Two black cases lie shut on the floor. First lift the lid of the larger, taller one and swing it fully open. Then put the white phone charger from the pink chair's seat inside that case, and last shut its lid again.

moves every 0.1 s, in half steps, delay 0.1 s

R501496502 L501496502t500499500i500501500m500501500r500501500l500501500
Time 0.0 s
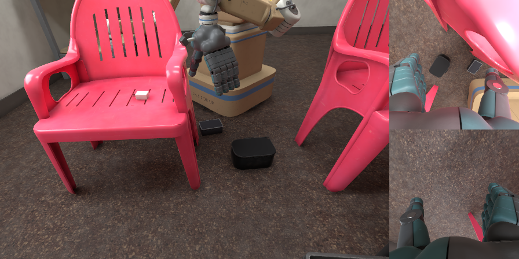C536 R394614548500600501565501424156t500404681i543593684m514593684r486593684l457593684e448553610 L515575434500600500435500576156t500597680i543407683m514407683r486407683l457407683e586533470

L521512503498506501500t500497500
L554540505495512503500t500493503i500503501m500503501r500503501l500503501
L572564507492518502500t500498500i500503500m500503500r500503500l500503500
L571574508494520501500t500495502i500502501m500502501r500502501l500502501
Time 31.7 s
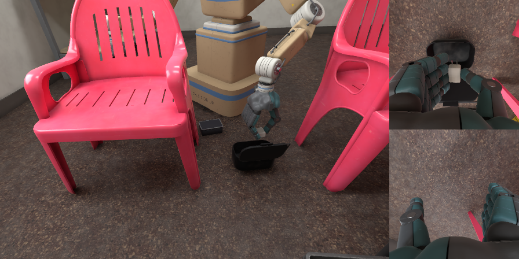C536 R394609548500600501565501424156t500404681i543593684m514593684r486593684l457593684e449548609 L571636436501600492600500509026t500528680i543477683m514476683r486476683l457477683e622538498

L495570498506498499500
L494586501507498501500
L493580499505498502500
L496574500504500500500
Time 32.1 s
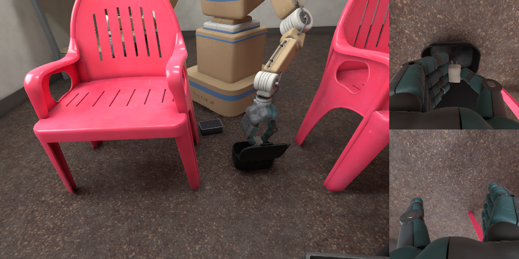C536 R394609548500600501565501424156t500404681i543593684m514593684r486593684l457593684e449548609 L570654435500600497600500510026t500528680i543477683m514476683r486476683l457477683e608546498

L496568500502500499500
L498562501
L500558500
L499548498498500501500
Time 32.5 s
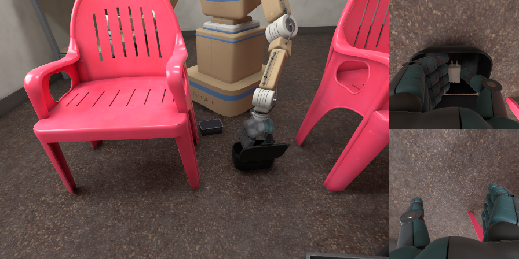C536 R394609548500600501565501424156t500404681i543593684m514593684r486593684l457593684e449548609 L570670435501600499600499509026t500528680i543477683m514476683r486476683l457477683e593550496

L500536500
L500516500
L501500502
hold
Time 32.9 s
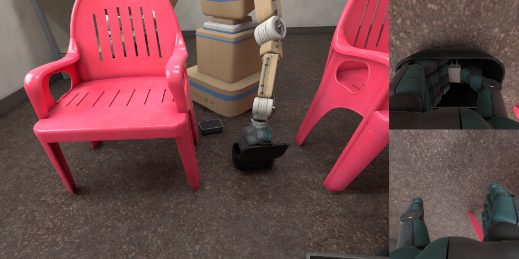C536 R394609548500600501565501424156t500404681i543593684m514593684r486593684l457593684e449548609 L570675435500600499600500509026t500528680i543477683m514476683r486476683l457477683e584549492

hold
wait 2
L500492504
hold
hold
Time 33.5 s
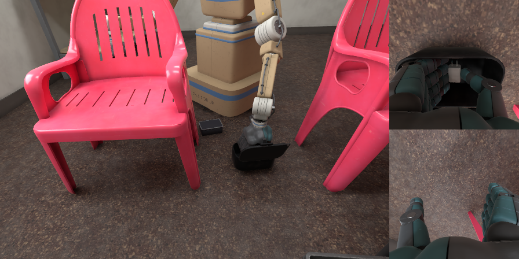C536 R394609548500600501565501424156t500404681i543593684m514593684r486593684l457593684e449548609 L570675436501600498600500509026t500528680i543477683m514476683r486476683l457477683e585550493

L498492501
hold
hold
Lt500491498i500504499m500505499r500505499l500504499
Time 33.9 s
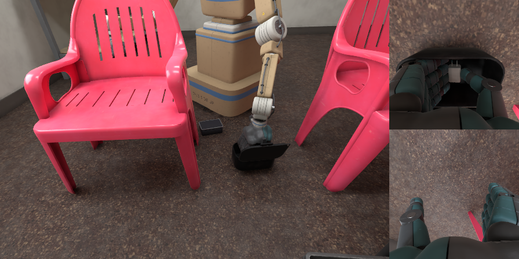C536 R394609548500600501565501424156t500404681i543593684m514593684r486593684l457593684e449548609 L570675436500600498600500509026t500528680i543477683m514476683r486476683l457477683e585550493

Lt500501500i500501500m500501500r500501500l500501500
Li500499500m500499500r500499500l500499500
Lt500501500i500498500m500498500r500498500l500498500
Lt500501500i500497500m500497500r500497500l500497500
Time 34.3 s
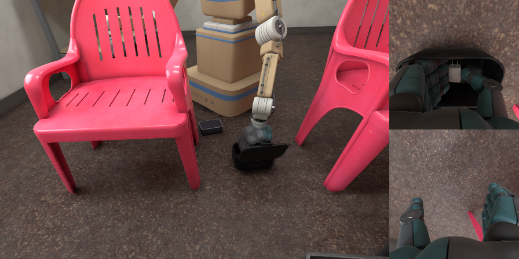C536 R394609548500600501565501424156t500404681i543593684m514593684r486593684l457593684e449548609 L570675435500600498600500509030t500530680i543475684m514475684r486475684l457475684e585550493

Lt500502500i500497500m500497500r500497500l500497500
Lt500503500i500497500m500497500r500497500l500497500
Li500497500m500497500r500497500l500497500
Lt500501500i500497500m500497500r500497500
Lt500501500l500498500
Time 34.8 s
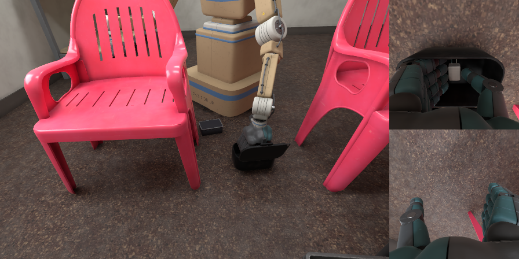C536 R394609548500600501565501424156t500404681i543593684m514593684r486593684l457593684e449548609 L570675435500600498600500509036t500533680i543471684m514471684r486471684l457471684e585550493

L501480502
L501458502
L502434504
L500412504
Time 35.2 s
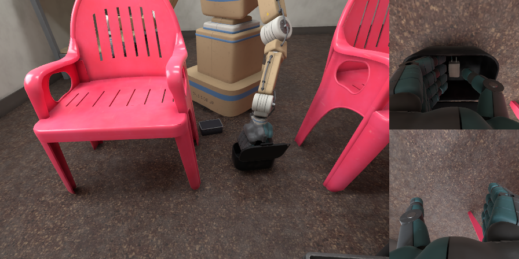C536 R394609548500600501565501424156t500404681i543593684m514593684r486593684l457593684e449548609 L570668435501600498600500509038t500533680i543470684m514470684r486470684l457470684e596550497

L501406502500494500500
L499418498501482502500
L497434495501472502500
L498444492501466502500
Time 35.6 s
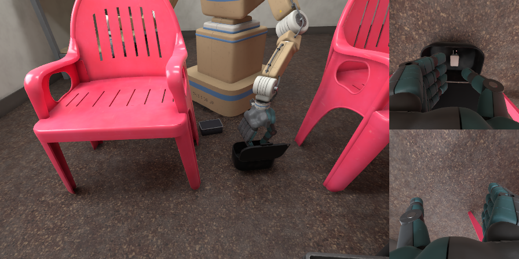C536 R394609548500600501565501424156t500404681i543593684m514593684r486593684l457593684e449548609 L569651435500600497598500521038t500533680i543470684m514470684r486470684l457470684e610545498

L497450490501464502500
L500452491500462500500
L497450490500462500500
L497450490498462501500
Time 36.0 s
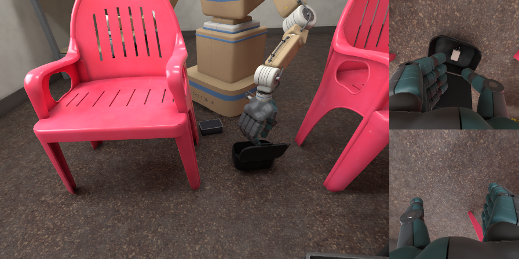C536 R394609548500600501565501424156t500404681i543593684m514593684r486593684l457593684e449548609 L569640432500600497588501548038t500533680i543470684m514470684r486470684l457470684e615541495

L500452491498464501500
L500452491498464501500
L497452490501462502500
L497452488499462503500
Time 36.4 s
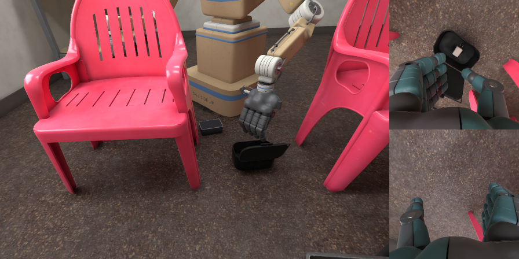C536 R394609548500600501565501424156t500404681i543593684m514593684r486593684l457593684e449548609 L568631430501600496571503571038t500533680i543470684m514470684r486470684l457470684e619535492

L498456487498464501500
L501464484496464502500
L500474478495464503500
L502484472493464504500
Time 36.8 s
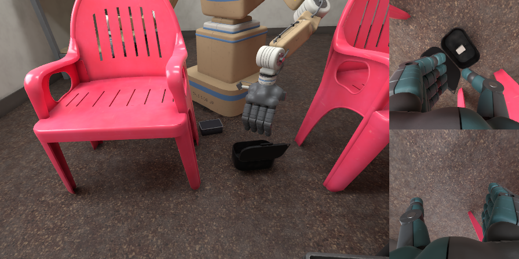C536 R394609548500600501565501424156t500404681i543593684m514593684r486593684l457593684e449548609 L568624426500600493548506587038t500533680i543470684m514470684r486470684l457470684e621531489

L504490467491464504500
L506494466490464503500
L503496465490464503500
L501496466489464505500
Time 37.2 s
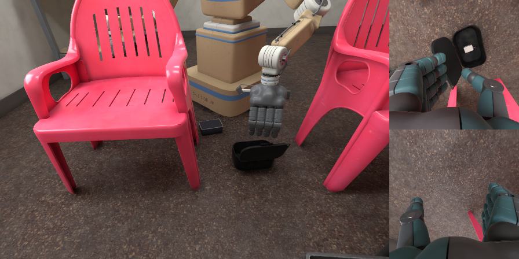C536 R394609548500600501565501424156t500404681i543593684m514593684r486593684l457593684e449548609 L569623418501599487522513597038t500533680i543470684m514470684r486470684l457470684e619531487

L504496467489466505500
L504498467488466503500
L501504470488470503500
L502520481490478503500
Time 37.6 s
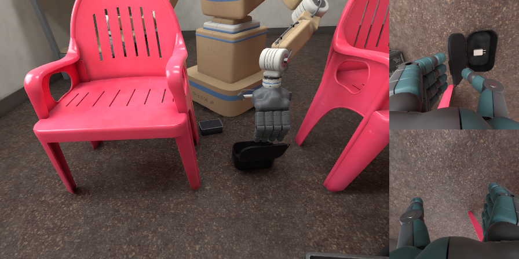C536 R394609548500600501565501424156t500404681i543593684m514593684r486593684l457593684e449548609 L569624411501598480497520598038t500533680i543470684m514470684r486470684l457470684e617532487

L503538492491486500500
L500552500491494500500
L498548510491500500500
L499532530490500498500
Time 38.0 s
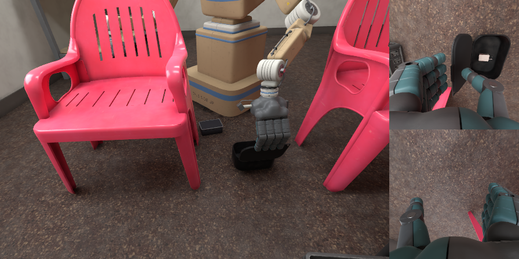C536 R394609548500600501565501424156t500404681i543593684m514593684r486593684l457593684e449548609 L570634410502597474490526596038t500533680i543470684m514470684r486470684l457470684e612538490

L498512550488500497500
L495498567486502498500
L496494573481502498500
L495498572475500499500
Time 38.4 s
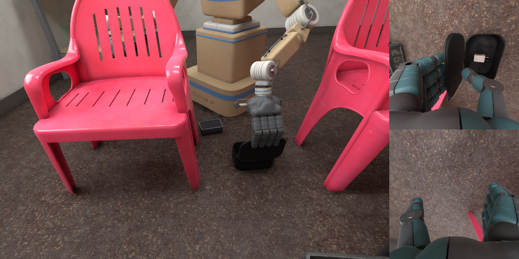C536 R394609548500600501565501424156t500404681i543593684m514593684r486593684l457593684e449548609 L569636423504593464491537593038t500533680i543469684m514469684r486469684l457469684e620543502

L495504567470500497500
L495516563469500495500
L494526561470500497500
L494534561470500497500
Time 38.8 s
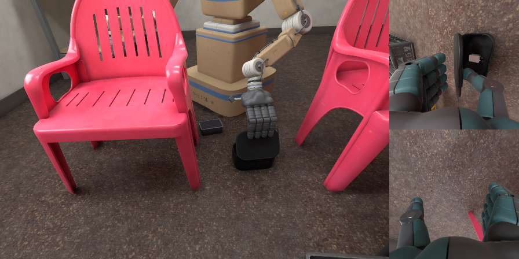C536 R394609548500600501565501424156t500404681i543593684m514593684r486593684l457593684e449548609 L567639436505583444492556582038t500533680i543469684m514469684r486469684l457469684e621552524

L494540561472498498500
L496544555477498498500
L497544548483500497500
L499544538490502498500
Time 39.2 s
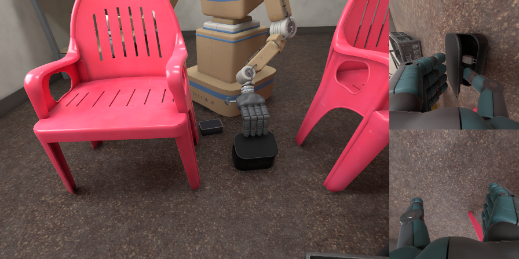C536 R394609548500600501565501424156t500404681i543593684m514593684r486593684l457593684e449548609 L566648448507572431493570571038t500533680i543469684m514469684r486469684l457469684e613558543

L498544528493500499500
L498542514
L500540504
L500536500
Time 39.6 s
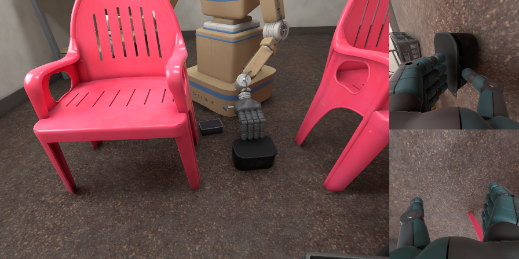C536 R394609548500600501565501424156t500404681i543593684m514593684r486593684l457593684e449548609 L566659452507569428493572569038t500533680i543469684m514469684r486469684l457469684e606561545

L501532502
L501528502
L501524502
L502518499
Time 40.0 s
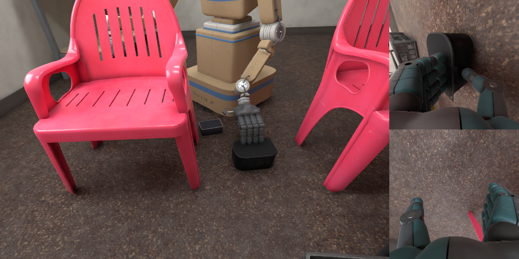C536 R394609548500600501565501424156t500404681i543593684m514593684r486593684l457593684e449547609 L565664452507568427493573568040t500533680i543468684m514468684r486468684l457468684e603562543

hold
Li500503499m500503499r500503499l500503499
Li500504499m500504499r500504499l500504499
L503506501507500501500t500506500i500498500m500498500r500498500l500498500
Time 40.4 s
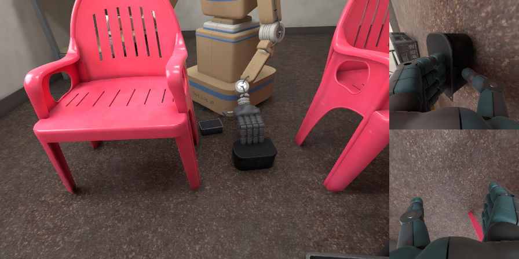C536 R394609548500600501565501424156t500404681i543593684m514593684r486593684l457593684e449547609 L565664452507568427493573568041t500533680i543467683m514467683r486467683l457467683e602562543

L503486505512502503500t500511500i500492500m500492500r500492500l500492500
L502464513516504506500t500516500i500485500m500485500r500485500l500485500
L500442513515506508500t500519500i500481500m500481500r500481500l500481500
L500428513515504508500t500519500i500483500m500483500r500483500l500483500
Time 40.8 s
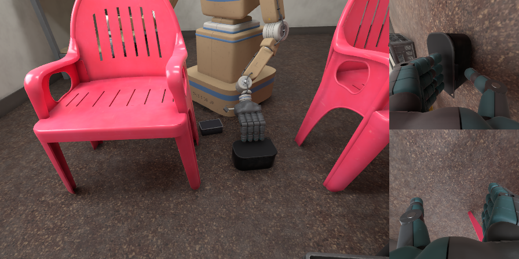C536 R394609548500600501565501424156t500404681i543593684m514593684r486593684l457593684e449548609 L566657454503574433492567574066t500546680i543454684m514454684r486454684l457454684e611559546

L500420513517504507500t500514500
L499414516517506507500i500495500m500495500r500495500l500495500
L499412516517506507500
L500426513516504506500
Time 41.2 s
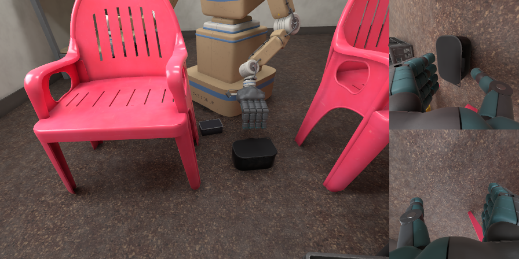C536 R394609548500600501565501424156t500404681i543593684m514593684r486593684l457593684e449548609 L566640457497582442491557582089t500558681i543444684m514444684r486444684l457444684e624552545

L499458507
hold
L503496501500500500500
hold
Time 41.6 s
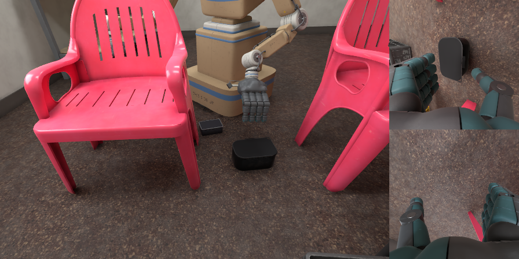C536 R394609548500600501565501424156t500404681i543593684m514593684r486593684l457593684e449548609 L565635458495584446491554584089t500559680i543444684m514444684r486444684l457444684e628550543

hold
hold
L500498500
hold
L500498500
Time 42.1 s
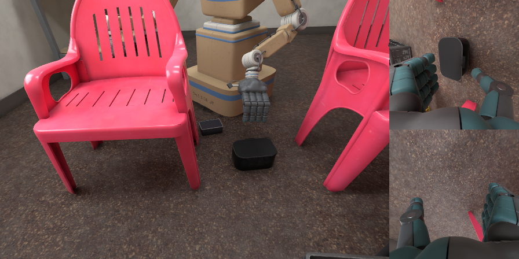C536 R394609548500600501565501424156t500404681i543593684m514593684r486593684l457593684e449548609 L565635458495584446491554584090t500559680i543444684m514444684r486444684l457444684e628550543

hold
hold
hold
hold
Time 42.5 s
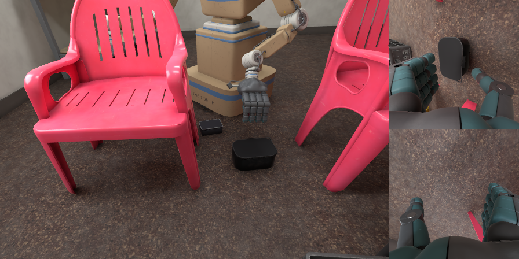C536 R394609548500600501565501424156t500404681i543593684m514593684r486593684l457593684e449547609 L565635458495584446491554584090t500559680i543444684m514444684r486444684l457444684e628550543

hold
hold
hold
hold
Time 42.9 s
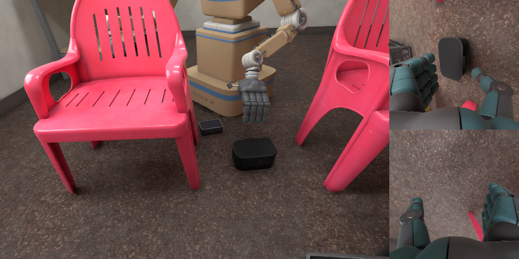C536 R394609548500600501565501424156t500404681i543593684m514593684r486593684l457593684e449547609 L565635458495584446491554584090t500559680i543444684m514444684r486444684l457444684e628550543

done
